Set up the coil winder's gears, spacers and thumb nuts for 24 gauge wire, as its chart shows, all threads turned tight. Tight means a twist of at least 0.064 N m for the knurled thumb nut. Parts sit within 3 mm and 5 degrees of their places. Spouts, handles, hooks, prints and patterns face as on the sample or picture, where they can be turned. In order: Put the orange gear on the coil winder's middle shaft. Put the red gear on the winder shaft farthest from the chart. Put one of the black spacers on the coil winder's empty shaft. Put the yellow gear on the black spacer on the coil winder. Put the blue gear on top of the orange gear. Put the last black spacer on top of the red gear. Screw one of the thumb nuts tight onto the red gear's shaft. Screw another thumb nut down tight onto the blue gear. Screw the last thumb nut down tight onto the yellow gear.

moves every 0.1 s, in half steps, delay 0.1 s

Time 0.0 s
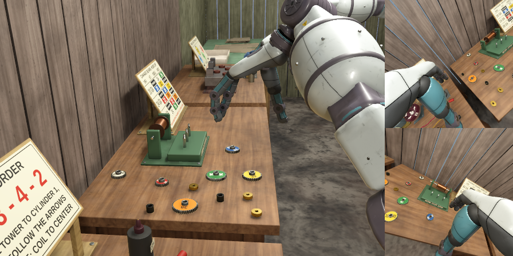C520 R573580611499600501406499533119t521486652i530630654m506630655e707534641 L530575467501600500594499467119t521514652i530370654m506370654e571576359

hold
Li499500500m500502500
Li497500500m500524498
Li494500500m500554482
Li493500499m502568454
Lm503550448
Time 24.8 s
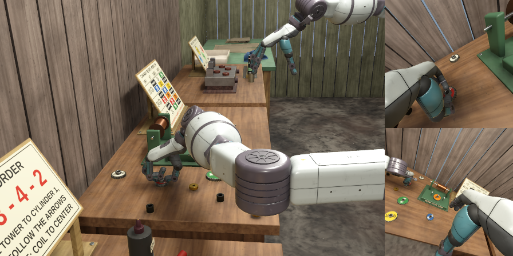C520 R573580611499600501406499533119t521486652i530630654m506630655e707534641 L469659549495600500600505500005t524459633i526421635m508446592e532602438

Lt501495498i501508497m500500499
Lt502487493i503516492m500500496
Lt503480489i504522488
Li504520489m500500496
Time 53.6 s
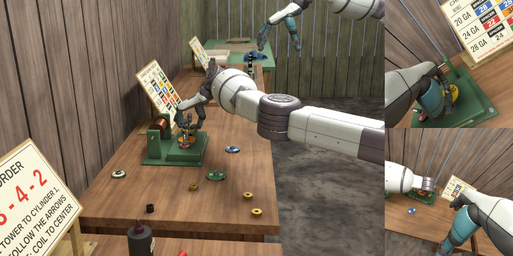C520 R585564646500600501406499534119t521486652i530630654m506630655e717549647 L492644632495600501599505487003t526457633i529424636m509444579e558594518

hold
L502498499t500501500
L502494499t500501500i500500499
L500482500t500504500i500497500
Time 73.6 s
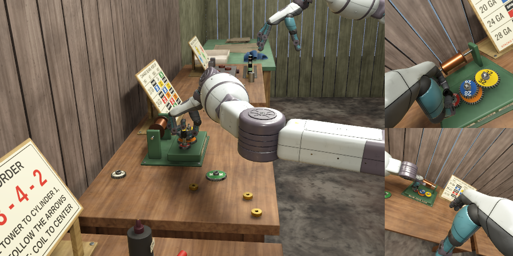C520 R585564646500600501406499534119t521486652i530630654m506630655e717549647 L487642604497600501599503485007t524462633i527426635m509444579e540595486

L500524500
L498520501
L499514503
hold
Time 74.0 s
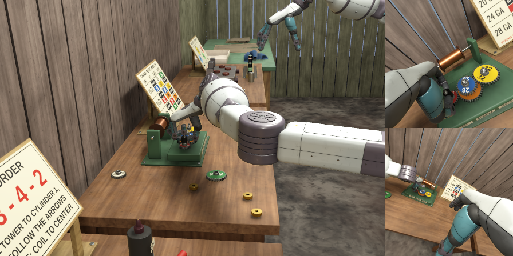C520 R585564646500600501406499534119t521486652i530630654m506630655e717549647 L487646603497600501599503485007t524463633i527426635m509444579e539596485

L501504502
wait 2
L498502501t501496499i501504498
L498500501t500499500i500501500
Lt500501500i500499500
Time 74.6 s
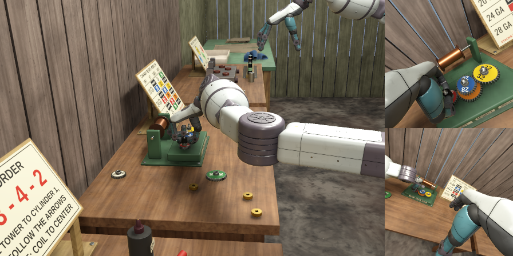C520 R585564646500600501406499534119t521486652i530630654m506630655e717549647 L487646603497600501599503485008t524463633i527426635m509444579e539597485

L501498502
L501496502t500501500i500499500
L500492500t500501500i500499500
L500482500t500506500i499495499m500500501
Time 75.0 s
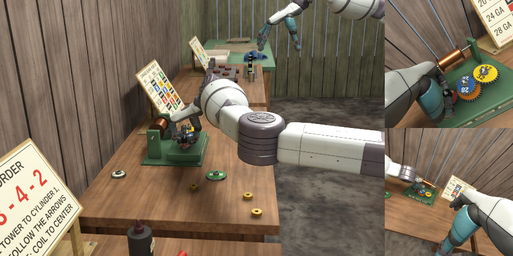C520 R585564646500600501406499534119t521486652i530630654m506630655e717549647 L487645604497600501599503485011t524465633i527424636m509444579e539596485

L499466498t500509501i498489499m500501506
L500448494t500512501i498487499m500502509
L503440482500498500500t500507500i499490500m500502509e497464486
L506454449t500502499m500500507e486470450
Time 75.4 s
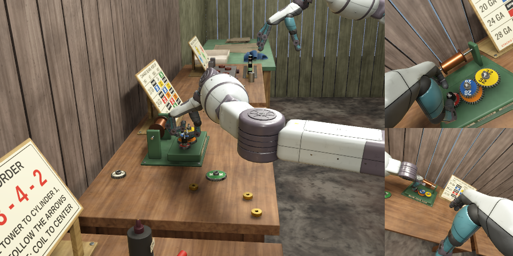C520 R585564646500600501406499534119t521486652i530630654m506630655e717549647 L487637603497600501599503485026t524475634i525413635m509446586e539591484

L510476415500496500500t500498499m500499505e475486418
L510500389499494498500e471502394
L510512383499492496500m500500502e476504390
L512522382499492496500
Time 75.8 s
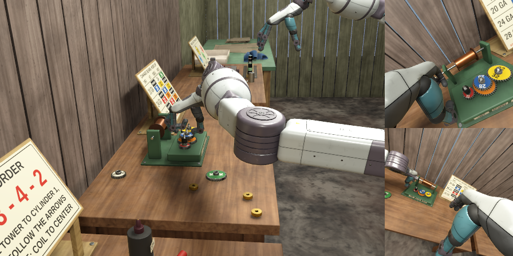C520 R585564646500600501406499534119t521486652i530630654m506630655e717550648 L489633585497600501599503488027t524475633i525410635m509446592e534590464

L513524386499492498500
L513528386499492496500e492516393
L511530387499494496500e497514396
L512538389497494497500e502518398
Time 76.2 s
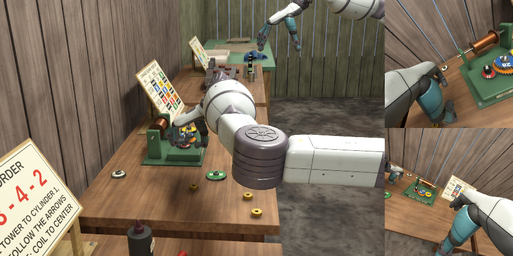C520 R585564646500600501406499534119t521486652i530630654m506630655e717550648 L492638561498600502600502494026t524474633i525410635m509446592e532593441

L512548395497494497500e506526403
L509554413499494498500e508526422
L506560435499496498500e508528441
L503552465
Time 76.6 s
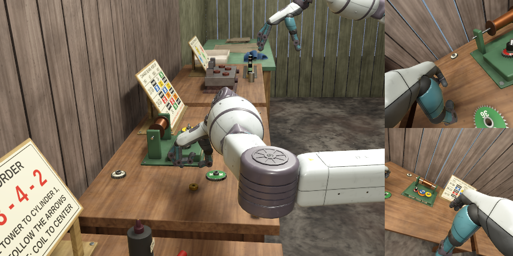C520 R585564645500600501406499534119t521486652i530630654m506630655e717550647 L495650539498600501600502498026t524474633i525410635m509446592e534599423

L501536485497498499500
L501520497
hold
hold
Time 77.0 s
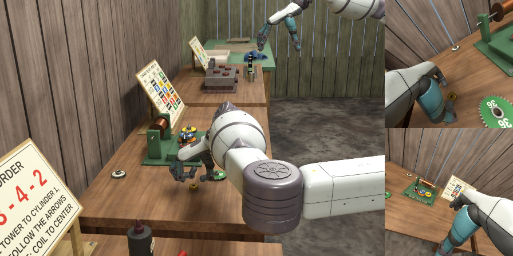C520 R585564646500600501406499534119t521486652i530630654m506630655e717549647 L495655537499600500600501499026t524474633i525410635m509446592e534602422

hold
hold
hold
L500514500t500498500i500502500
L500526500t500495500i500505500
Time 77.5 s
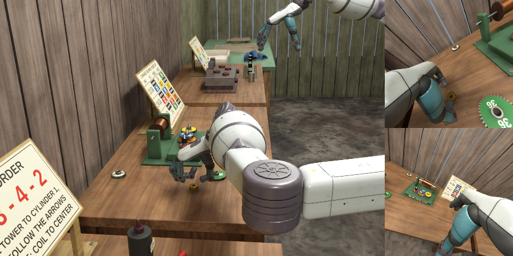C520 R585564646500600501406499534119t521486652i530630654m506630655e717549647 L495655537499600500600501499026t524474633i525410635m509446592e534602422

L500532500
L500528500t500496500i500505500
L502518499i500505500
Lt500498500i500505500
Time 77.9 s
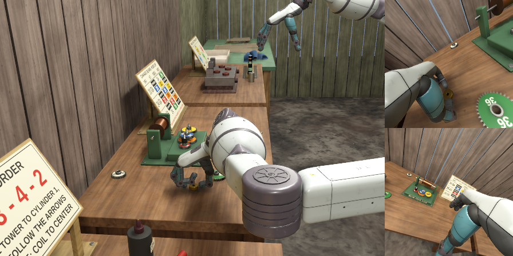C520 R585564646500600501406499534119t521486652i530630654m506630655e717549647 L495661537499600500600501499018t524469633i525416635m509446592e534605422

L500498500t500498500i500505500
Lt500497500i500505500
Lt500497500i500502500
Lt500498499i500502499
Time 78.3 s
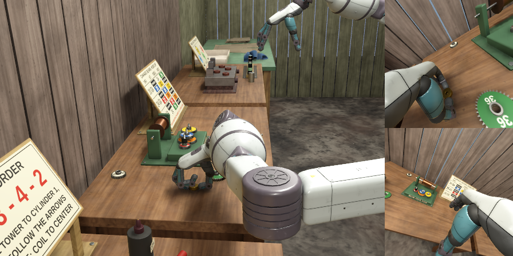C520 R585564646500600501406499534119t521486652i530630654m506630655e717549647 L495661537499600500600501499014t524467634i526420636m509446592e534605422

Lt501495498i501505497m500500496
Lt501493497i502508496
Lm500500496
Lt500492497i501509497m500500496
Lm500500496
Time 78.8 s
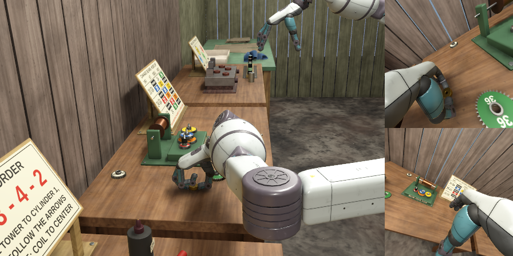C520 R585564646500600501406499534119t521486652i530630654m506630655e717549647 L495661537499600500600501499012t525465633i527421635m509446588e534605422

Lm500500496
L500498500m500500496
L500490500e500488500
L500476500i502510496m500500496e500482500
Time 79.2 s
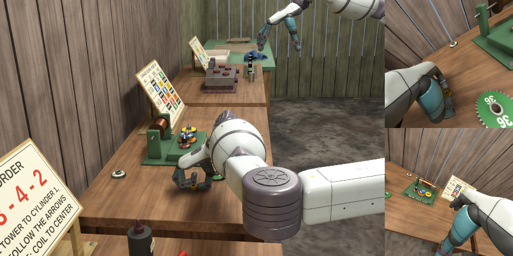C520 R585564646500600501406499534119t521486652i530630654m506630655e717549647 L495661537499600500600501499011t524465633i526421635m509446583e534604422

L499456504e499476504
L498442513500502500500e497472511
L495428537500504500500m500499498e494466534
L495426561499506498500e493460555
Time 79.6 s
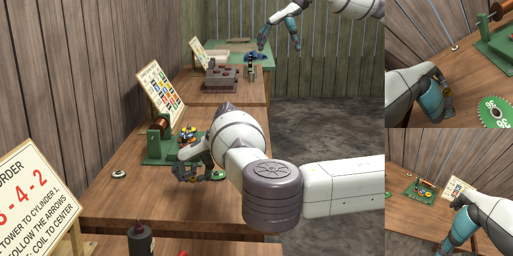C520 R585564645500600501406499534119t521486652i530630654m506630655e717550647 L494649541499600501600501498011t524465633i526421635m509446580e533599425

L490434585500506500500
L488448599500506500500
L489466607500506500500e497484600
L488474609501508502500e502482607
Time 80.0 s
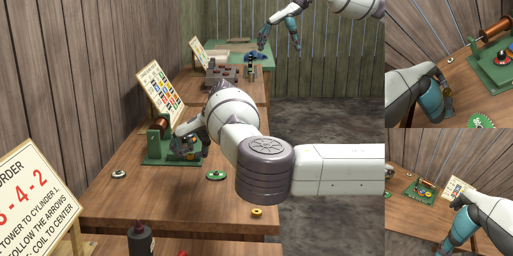C520 R585564646500600501406499534119t521486652i530630654m506630655e717549647 L492638561500600500600500493012t524465633i526421635m509445579e532593444

L487480612501508502500e507486605
L487482614501508502500e512490608
L487484614503506501500e517492610
L488488611503506501500e523492606
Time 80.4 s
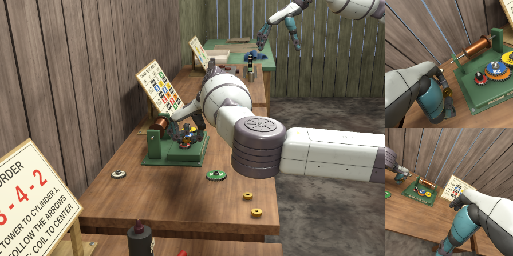C520 R585564646500600501406500534119t521486652i530630654m506630655e717549647 L490634581500600500599500488012t524465633i526421635m509445579e535590467

L489494601e526496597
L492506583501504502500e525502582
L494514557
L496518531
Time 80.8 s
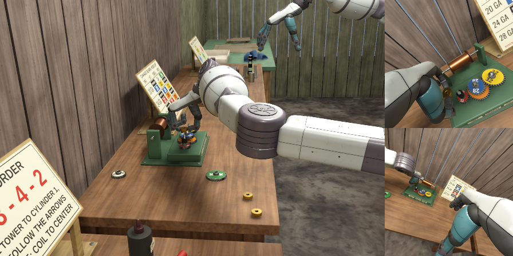C520 R585564646500600501406499534119t521486652i530630654m506630655e717549647 L488634601501600500599499485012t524465633i526421635m509445579e540590486

L496514512
hold
L499500498
hold
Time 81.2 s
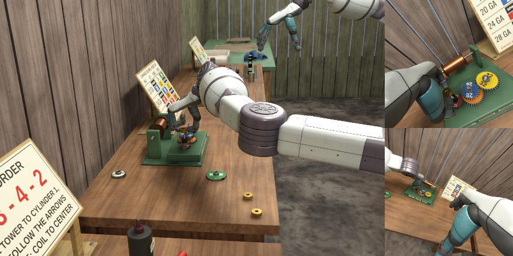C520 R585564646500600501406499534119t521486652i530630654m506630655e717549647 L487636603500600500599500485012t524465633i526421635m509445579e540591487

L500500500501500502500
hold
hold
hold
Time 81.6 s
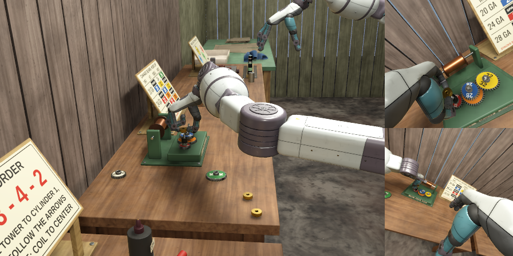C520 R585564646500600501406499534119t521486652i530630654m506630655e717549647 L487636604499600501599501485012t524465633i526421635m509445579e540591487

L502500499
L502504499501500502500
L502508499501500504500
L502510499
L500510500
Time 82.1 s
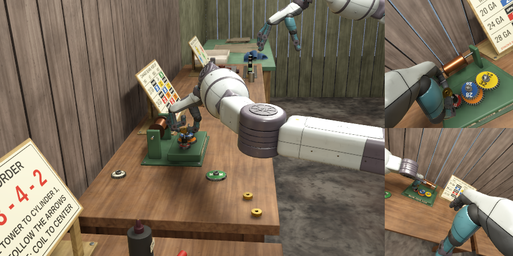C520 R585564646500600501406499534119t521486652i530630654m506630655e717549647 L487637604497600501599503485012t524465633i526421635m509445579e540592486

L500512500
L500512500
L500512500
L500510500
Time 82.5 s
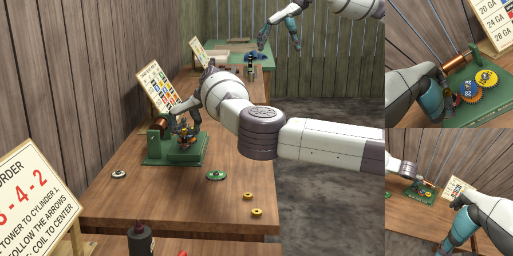C520 R585564646500600501406499534119t521486652i530630654m506630655e717549647 L487639603497600501599503485012t524465633i526421635m509445579e540593486

L500508500
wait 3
Lt501493498m500499500
hold
hold
L500502500499500498500t501496499i501506498
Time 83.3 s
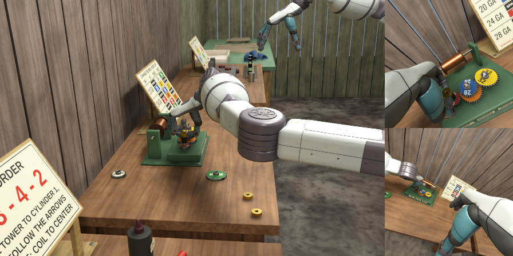C520 R585564646500600501406499534119t521486652i530630654m506630655e717549647 L487640603497600501599503485012t524465633i526421635m509444579e540594486

Lt500499500i500501500
L502502499499500498500t500501500i500499500m500501500
L504502499499500498500
L504502499t500501500
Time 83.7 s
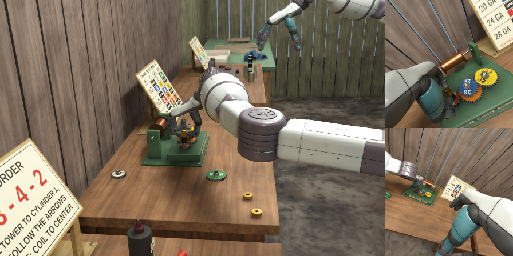C520 R585564646500600501406499534119t521486652i530630654m506630655e717549647 L488640603499600501599501485014t525466633i526419635m509445579e540594486

L509502501t500502500i500500499
L525500511t500504500i500498500
L533500525t500503500e508496518
L513502538t500501500i500501499e516494541
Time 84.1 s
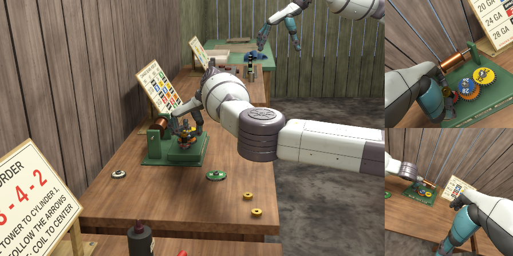C520 R585564645500600501406499534119t521486652i530630654m506630655e717549647 L491640605499600501599501485021t525469633i526412637m509445579e540594487

L482502540i500505498e520498548
L454500515i500501499m500500502e512498530
L449500487m500501507
L475500464i500499500m500501510
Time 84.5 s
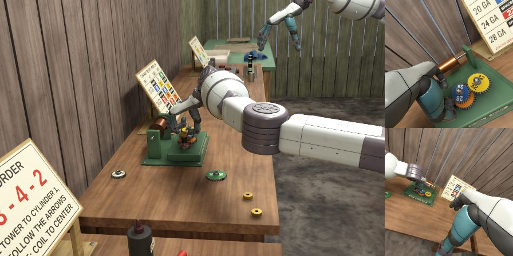C520 R585564646500600501406499534119t521486652i530630654m506630655e717549647 L484641609499600500599501485019t526470633i526416635m509446583e543593493

L507500458m500501509
L495500453500500500500t496498500m500500506
L473502456t495498499
L484502457t495496498
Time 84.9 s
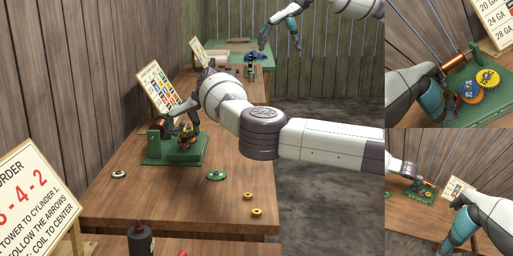C520 R586564646499600501406499534119t521486652i530630654m506630655e718549647 L483640600499600500599501484020t523471635i526415635m509446590e539594485

L513504462
L545502489t500498499e493494473
L554498516t501500500m500500501
L526496534m500500502
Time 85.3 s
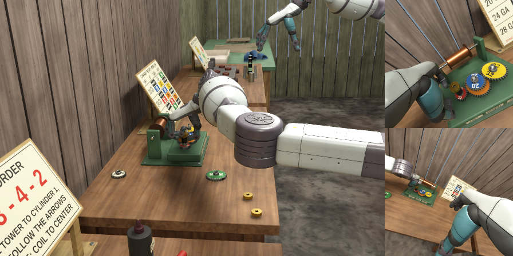C520 R585564645500600501406499534119t521486652i530630654m506630655e717549647 L491641598499600501599501485018t523468633i525413635m509446591e537594479

L494500540t501501500i499500500
L504504543
L522502541i501504499
L509500541i501505499
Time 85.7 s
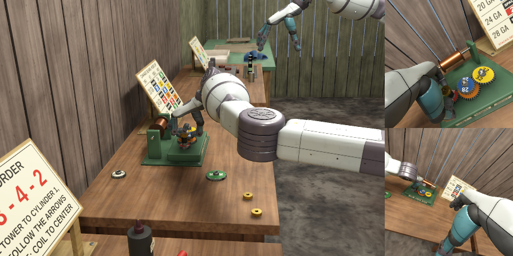C520 R585564646500600501406500534119t521486652i530630654m506630655e717549647 L491641606500600501599500485020t524468633i525411636m509446592e540594488

L481500538i501506499
L451500512i500502500e511496522
L447502486i500499500
L473500465
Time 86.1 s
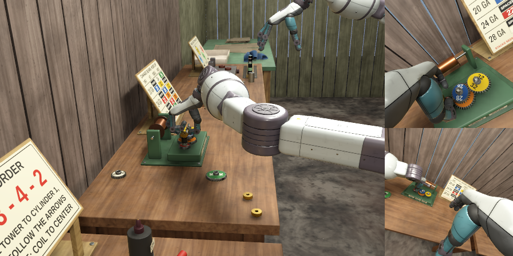C520 R585564646500600501406499534119t521486652i530630654m506630655e717549647 L484641609500600500599500484018t524469633i526416635m509446593e543594493

L507500458
L495500453t497499500
L473502456t496498500
L484502457
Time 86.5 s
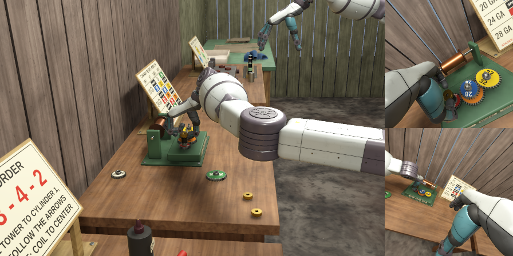C520 R586564645499600501406499534119t521486652i530630654m506630655e717549647 L484640600498600501599502485020t523471635i526415635m509446593e539594485

L513504462t499495498e485496454
L544504487t500498499e492494477
L553498514t501500499e502494506
L526498534t501501500e511498532
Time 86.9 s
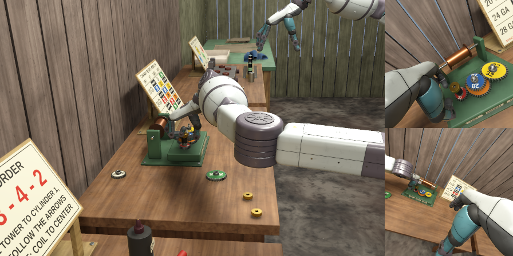C520 R585564645500600501406499534119t521486652i530630654m506630655e717549647 L491641598499600501599501485018t523468633i525413635m509446593e537594479

L492500540e516498541
L502502544
L524502541i500504499
L511500541
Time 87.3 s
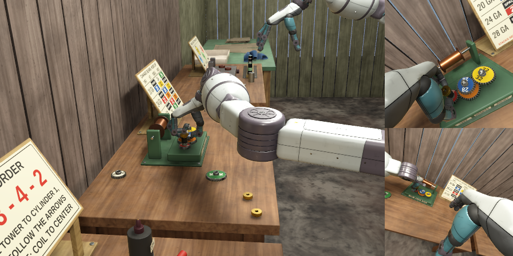C520 R585565646500600501406500534119t521486652i530630654m506630655e717549647 L491641606500600501599500485020t524469633i525411636m509446593e540593488

L480500536i500506499
L451500512i500502500
L447502486i500500501
L473502465i500499500e485496467
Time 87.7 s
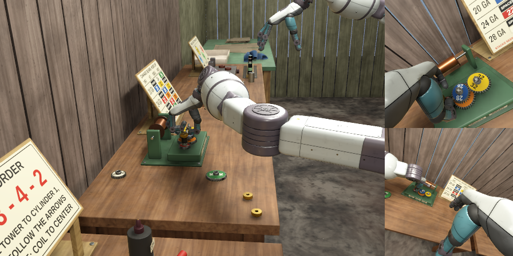C520 R585564646500600501406499534119t521486652i530630654m506630655e717549647 L484641609500600500599500484017t524469633i525416635m509446593e543594493

L505500458i500499500
L493500454
L473502456t496498499
L483502455t496496498
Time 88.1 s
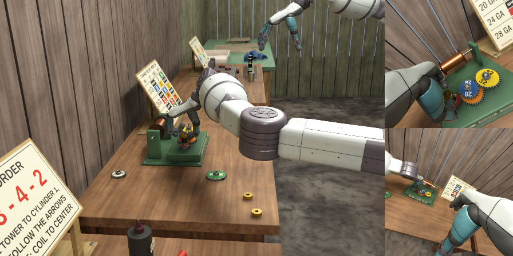C520 R586564646499600501406499534119t521486652i530630654m506630655e718549647 L485641601499600500599501484021t524472635i526415635m509446593e539594485

L512504460t498495497
L544504487t500498499e492494477
L554498516t501500500
L526496535
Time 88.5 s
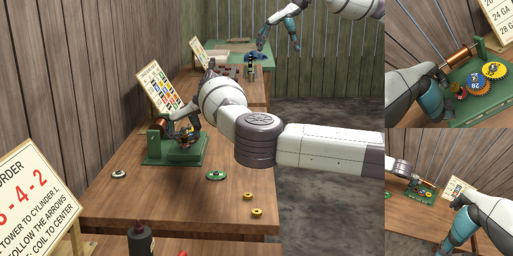C520 R585564645500600501406499534119t521486652i530630654m506630655e717549647 L491641598499600501599501485018t523468633i525413636m509446593e537594479

L490500539
L477504531
L482502514
L491498503
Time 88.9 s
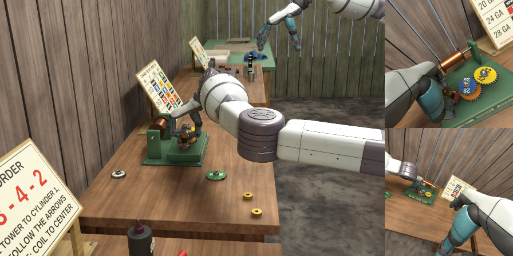C520 R585564646500600501406500534119t521486652i530630654m506630655e717549647 L487642604500600500599500485017t524468633i525415635m509446593e540594486

hold
hold
hold
hold
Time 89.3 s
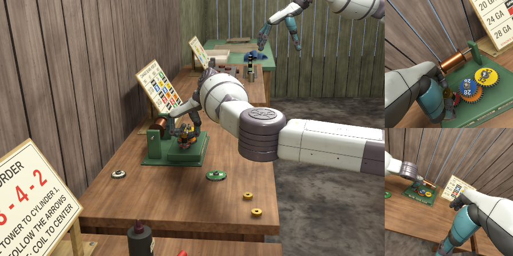C520 R585564646500600501406499534119t521486652i530630654m506630655e717549647 L487641603499600501599501485018t524468633i525415635m509446593e540594486

Lt500501500
Lt500500501i500503500
L499502498t501500500i500505500
L499502498t500499500
Li501505500
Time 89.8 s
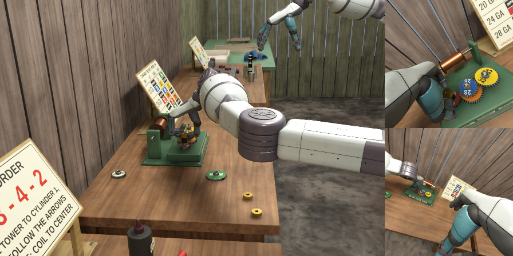C520 R585564646500600501406499534119t521486652i530630654m506630655e717549647 L487641603499600501599501485016t524469633i526419635m509446593e540594486

Li501505500
Li501505500
Lt500497499i500502499
Lt501490497i501508496m500500497
Lt501484494i502513493m500501496
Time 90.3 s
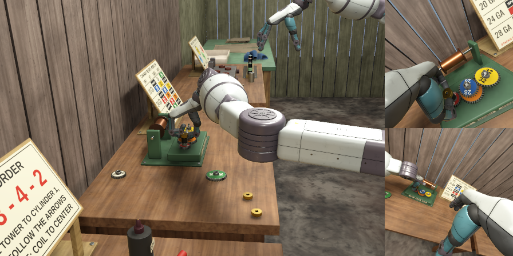C520 R585564646500600501406499534119t521486652i530630654m506630655e717549647 L487641603499600501599501485013t524467633i526422635m509446592e540594486

Lt501483493i503515492
L500498500500506500500t501482493i503517492m500500496
L498498501500516500500m500500496
L498498501500526500500m500500496
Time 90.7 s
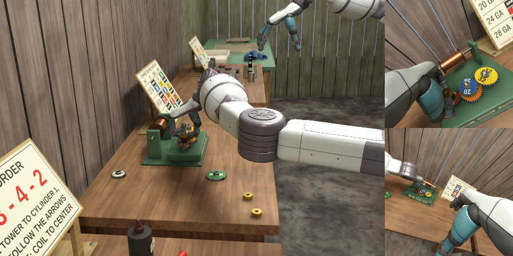C520 R585564646500600501406499534119t521486652i530630654m506630655e717549647 L487642603499600500598501481010t524465633i526423635m509446587e539595485

L497498499500534500500m500500496e489502468
L498500501502538499500
L498500501502538499500t502483493m500500496
L498498501501538497500
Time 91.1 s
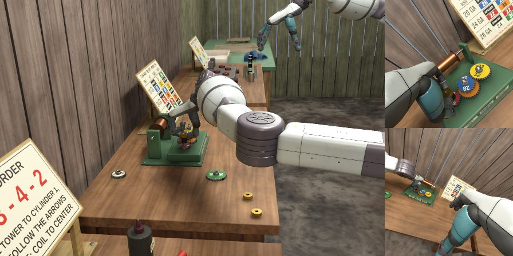C520 R585564646500600501406499534119t521486652i530630654m506630655e717550647 L487641603499600501591501458010t524465633i526423635m509446583e537596479

L498500501499540498500m500499497
L498500501500540500500e494508481
L498498501502540499500
L498500501502540499500m500499499
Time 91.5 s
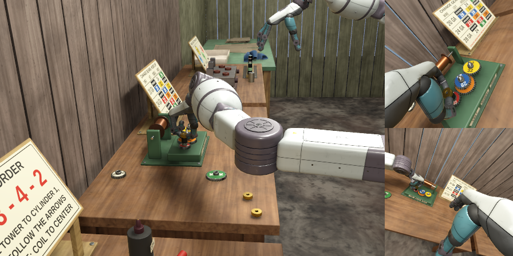C520 R585564646500600501406499534119t521486652i530630654m506630655e717549647 L487641603499600500576501435011t526466634i526423636m509445580e536598475

L500500500500494500500
hold
hold
hold
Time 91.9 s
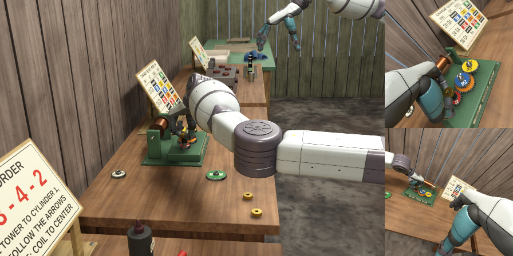C520 R585564646500600501406499533119t521486652i530630654m506630655e717549647 L486642603499600500575501434010t522465633i526424635m509445579e536598475

hold
L506498506499510498500
L509498508499522498500
L509498508499528498500
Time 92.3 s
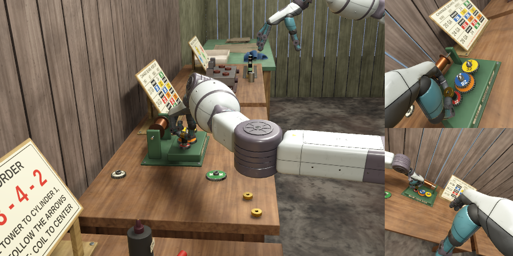C520 R585564646500600501406499534119t521486652i530630654m506630655e717549647 L486642603500600500572500431010t523465633i526423635m509445579e536599474

L509498508500528500500e499502498
L503498501500498500500
hold
hold
